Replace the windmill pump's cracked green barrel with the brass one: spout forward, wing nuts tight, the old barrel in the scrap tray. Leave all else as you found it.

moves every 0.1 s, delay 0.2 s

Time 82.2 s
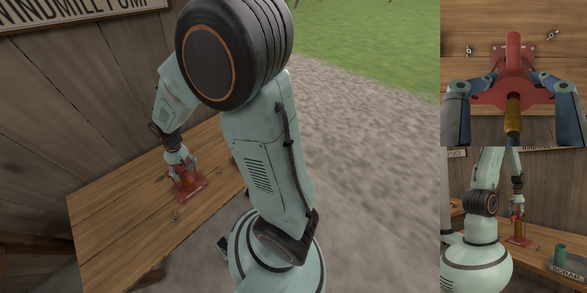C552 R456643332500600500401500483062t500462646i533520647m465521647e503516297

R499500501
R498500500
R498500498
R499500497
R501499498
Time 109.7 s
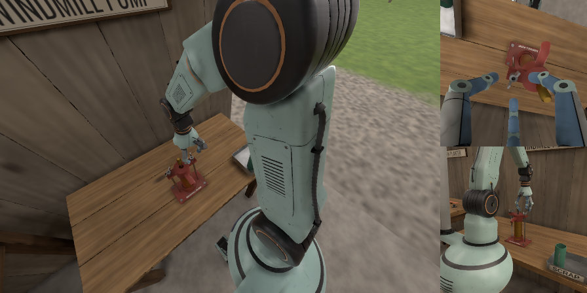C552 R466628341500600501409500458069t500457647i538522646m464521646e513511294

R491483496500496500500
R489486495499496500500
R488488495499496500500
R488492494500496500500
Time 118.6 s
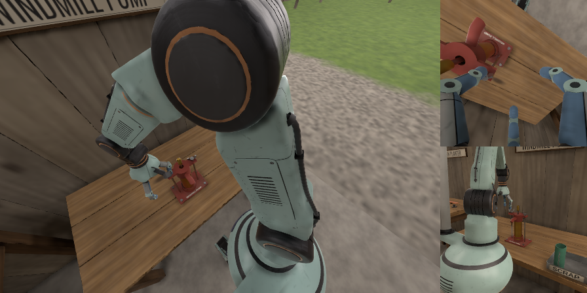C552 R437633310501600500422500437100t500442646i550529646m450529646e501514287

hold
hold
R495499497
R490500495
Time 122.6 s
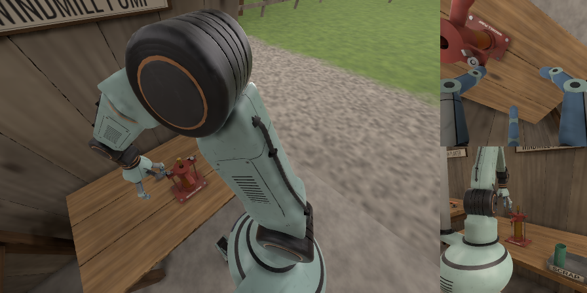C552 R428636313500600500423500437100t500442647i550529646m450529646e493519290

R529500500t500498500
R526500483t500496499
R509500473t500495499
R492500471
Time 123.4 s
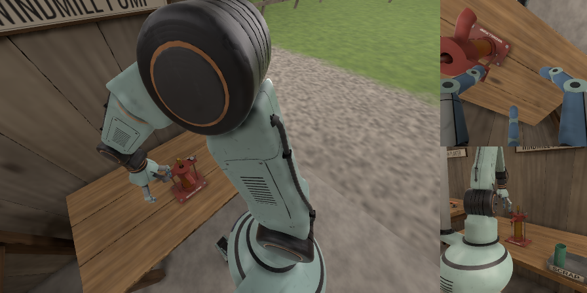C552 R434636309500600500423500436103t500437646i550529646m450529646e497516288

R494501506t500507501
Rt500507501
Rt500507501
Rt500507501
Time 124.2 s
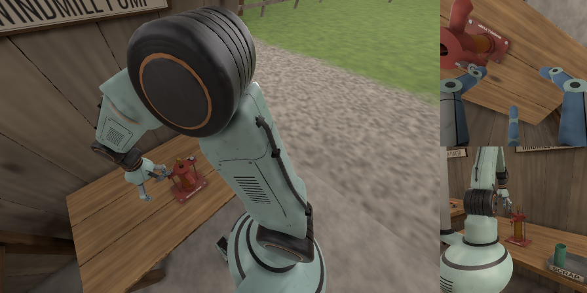C552 R431637310501600500422500438100t500442647i550529646m450529646e493518289

R491500514500516501500
R491500515500516500500t500504500
R492500517500516500500
R493500518500516501500t500503500
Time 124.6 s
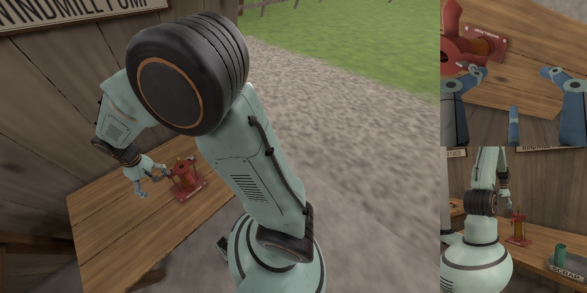C552 R428637315500600500409500459099t500443647i550529646m450529646e491520291

R495500519501516501500
R496500520501516501500
R497500521501515501500t500502500
R499500522501515501500t500501500
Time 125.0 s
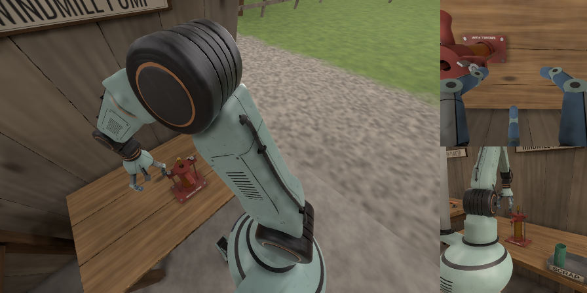C552 R427637320501600500401501486098t500444647i550529646m450529646e490522294

R501500523501514501500
R503500524501514501500t500499500
R505500524501513500500t500499500
R507501525501513500500
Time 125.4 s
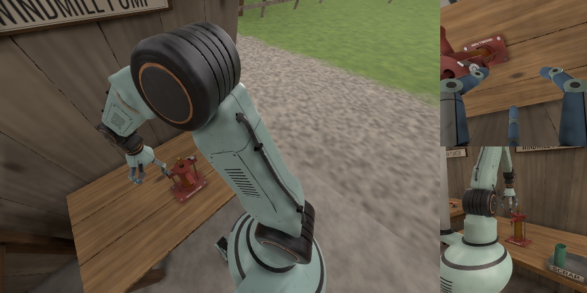C552 R427637326500600499401500515098t500445647i550529646m450529646e490523297

R510500525501512500500t500498500
R513500525501512500500t500497500
R516500526501511500500
R517500523502506500500t500496500
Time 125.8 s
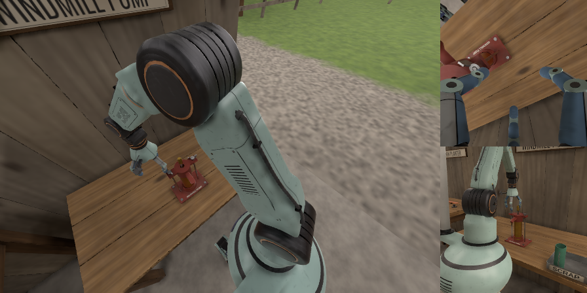C552 R429637331500600499409501542097t500445647i550529646m450529646e491523299

R515501519502498500500t500495500
Rt500494500
R512501515t500493500
hold
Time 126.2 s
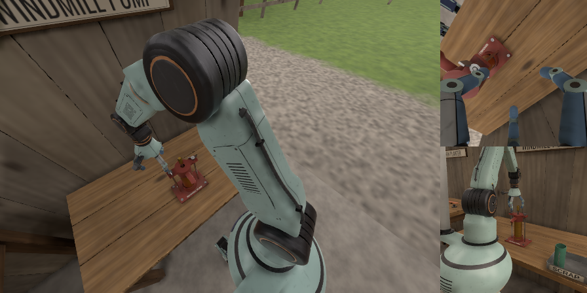C552 R431636334499600499419500559097t500445647i550529646m450529646e493522300

Rt500492499
hold
R509501511t500492499
R503501506t500491499
R497500501
R494498497501491499500t500492500
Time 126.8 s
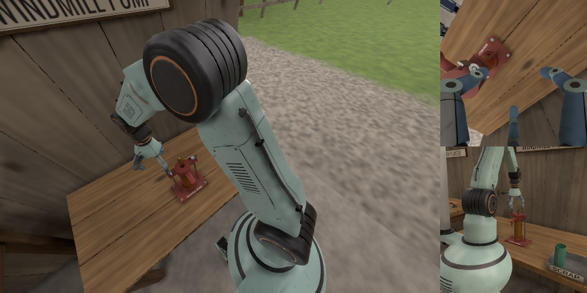C552 R430636334499600499419499559098t500444646i550529646m450529646e493523300

R494492495
R497484496500494500500t500497500
R500480499500492500500t500504500
R502481501500488499500t500506500
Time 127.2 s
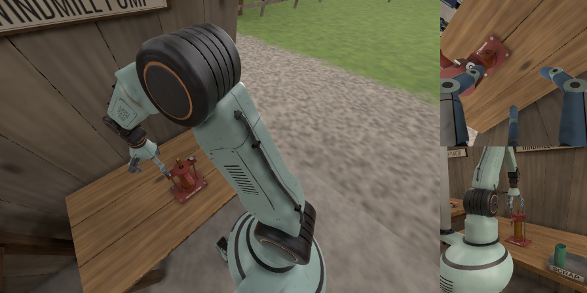C552 R427635331500600500415500553104t500436646i550529646m450529646e490523298

R504481502500486500500t500506500
R507481502500485500500
R510484502500485500500
R513486502500485500500
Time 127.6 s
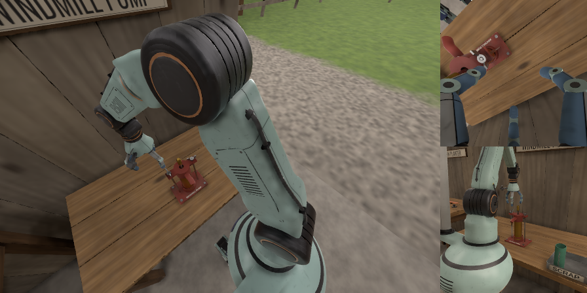C552 R428627332500600500408500539101t500440646i550529646m450529646e494520296

R515488503500484500500
R517490503500483499500
R518493504500483499500
R521496505500482500500
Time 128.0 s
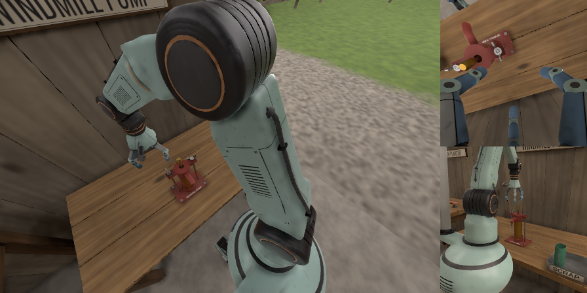C552 R433621333499600500401499517100t500442646i550529646m450529646e499517294

R521499505500482500500
R521502504500483499500
R521504504501483500500
R521507504501482500500
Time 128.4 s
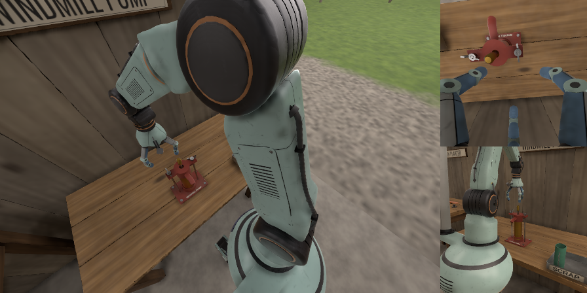C552 R442619334499600500401499490100t500442646i550529646m450529646e505514293

R519509504500483500500
R518512504500484499500
R515514503500485499500
R512515502500485500500
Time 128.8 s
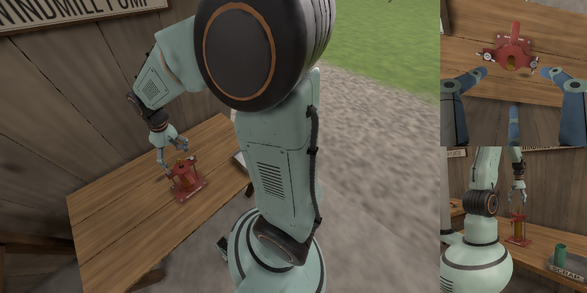C552 R450621336499600500407499464100t500442646i550529646m450529646e509512292

R508515502500486500500
R506517501500486500500
R503519501500489500500
R501521501
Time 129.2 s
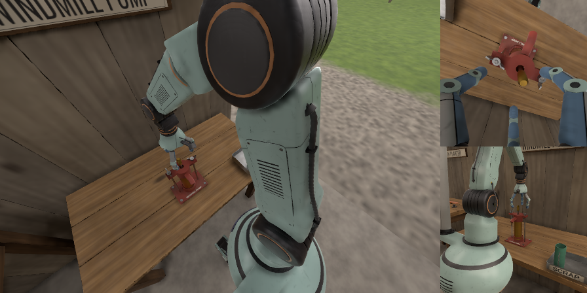C552 R456628337499600500417499444100t500442646i550529646m450529646e509513293

R500517500
R500508500
hold
hold
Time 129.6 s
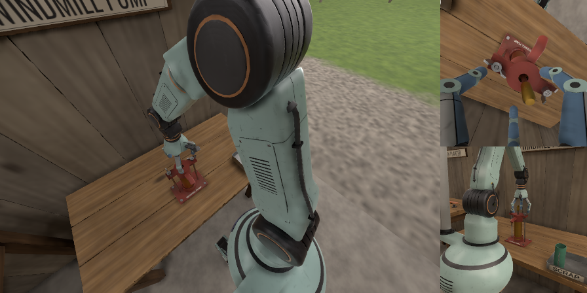C552 R457636337500600499423499436100t500442646i550529646m450529646e506515296

R504501497
R507503494501500499500
R507502492
R504500492500501500500
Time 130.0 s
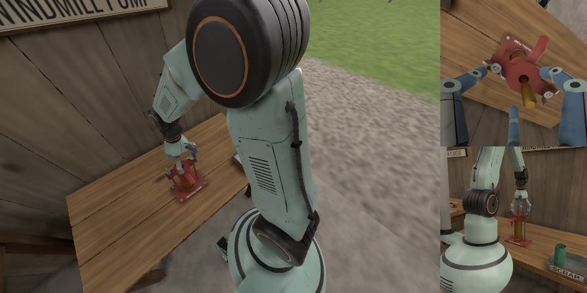C552 R457636337500600500423499437100t500442646i550529646m450529646e506515296

R502500493499508500500
R502500493499516500500
R501500492499520499500
R500500491499522499500t500504501
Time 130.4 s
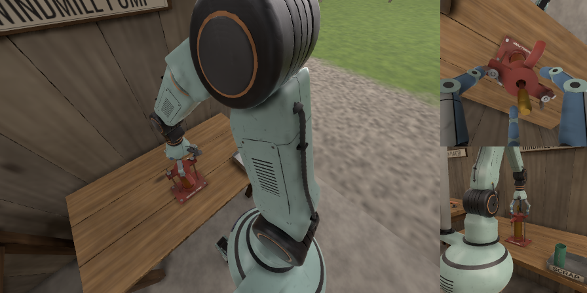C552 R459637335499600501421500439101t500440646i550529646m450529646e508514294

R499501491499522499500t500506501
R499501490499522499500t500509501
R501500488499517499500t500511501
Rt500513501
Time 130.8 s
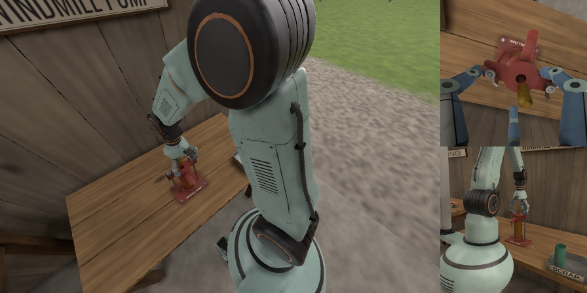C552 R457637335499600501409500459104t500435646i550529646m450529646e507514294

Rt500515500
Rt500516500
Rt500518500
Rt500519500
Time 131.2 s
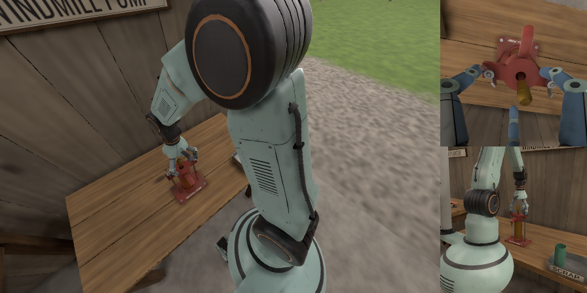C553 R456637335499600501406500466104t500435646i550529646m450529646e506514294

R502500487t500520500
R503500493t500521500
R503500501t500521500
R503499506t500520499
R502496509t500517499
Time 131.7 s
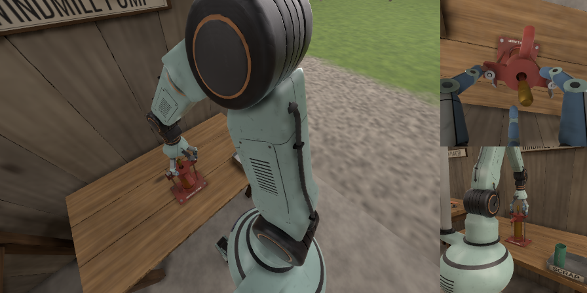C553 R457637336500600501406500467102t500438646i550529646m450529646e506515295

R500488507
R500480502t500505500
R505469496500502500500t500489501
R509461490t500485501
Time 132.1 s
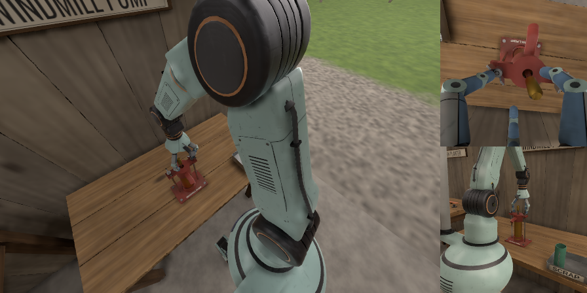C552 R458635340500600500404500472090t500457646i550529646m450529646e507515297

R512458486t500487500
R514460485
R515461484t500497500
R514465485
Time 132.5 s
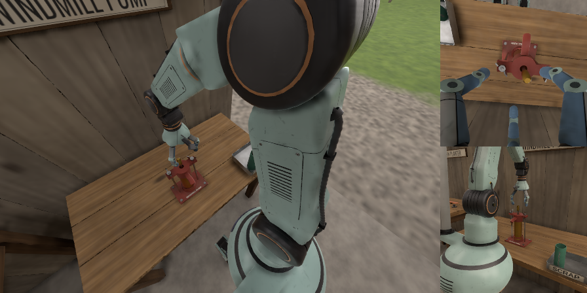C552 R461619337500600501404500473098t500445647i550529646m450529646e516509288

R511473488
R508482491
R504491496
R501497499
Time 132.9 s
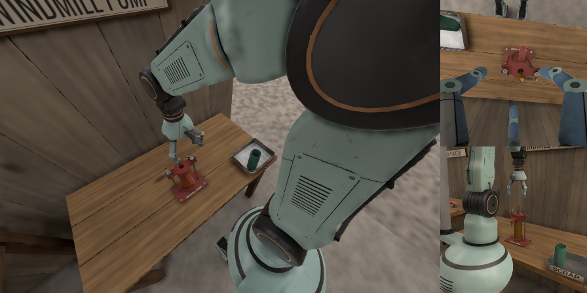C552 R467604331500600501404500473100t500442647i550529646m450529646e527506279

hold
hold
hold
hold
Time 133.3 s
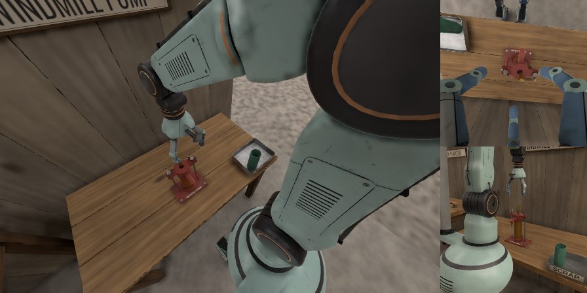C552 R468602329500600500404500473100t500442647i550529646m450529646e529505277

hold
hold
hold
hold
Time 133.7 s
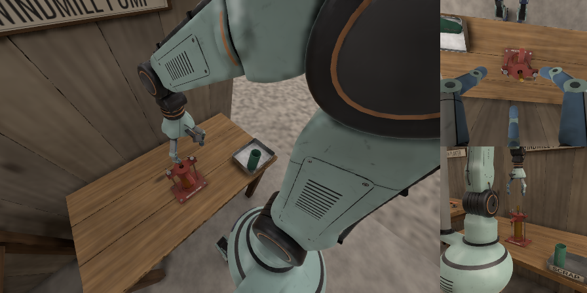C552 R468602329500600500404500473100t500442647i550529646m450529646e528505277

hold
hold
hold
hold
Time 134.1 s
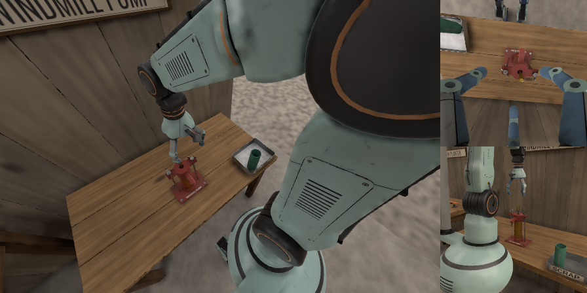C552 R468602329500600500404500473100t500442647i550529646m450529646e528505277

done
